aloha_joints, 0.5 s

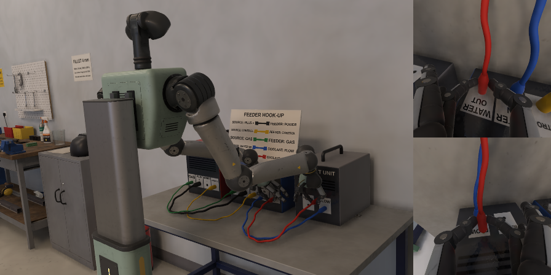R joints 19 7 28 82 -63 -78 -54, 605 -368 124, 36 7 -93, -1 100 7, 13, tips 0 -17 145, 23 77 146, 0 14 146, -23 77 146. L joints 39 -9 -43 47 -27 -55 -18, 645 -119 78, 34 -21 -91, 1 97 -23, 15, tips 0 19 144, 23 -88 140, 0 -14 147, -23 -77 145. Torso joints 908. Base. Camera -849 -1181 680, 71 69 -16, 69 -72 -7
[0.685, -0.161, -0.753, 0.827, -0.467, -0.963, -0.317, 0.12, 0.000, 0.019, 0.144, 0.023, -0.088, 0.140, 0.000, -0.014, 0.147, -0.023, -0.077, 0.145, 0.331, 0.119, 0.489, 1.424, -1.103, -1.365, -0.949, 0.10, 0.000, -0.017, 0.145, 0.023, 0.077, 0.146, 0.000, 0.014, 0.146, -0.023, 0.077, 0.146, 0.908, 0.000, 0.000, 0.000]

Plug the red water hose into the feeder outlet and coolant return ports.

[0.617, -0.123, -0.733, 1.049, -0.493, -1.156, -0.216, 0.31, 0.000, 0.032, 0.144, 0.023, -0.097, 0.134, 0.000, -0.028, 0.146, -0.023, -0.092, 0.138, 0.324, 0.111, 0.480, 1.438, -1.099, -1.369, -0.942, 0.00, 0.000, -0.005, 0.140, 0.023, 0.077, 0.146, 0.000, -0.004, 0.138, -0.023, 0.077, 0.146, 0.908, 0.000, 0.000, 0.000]
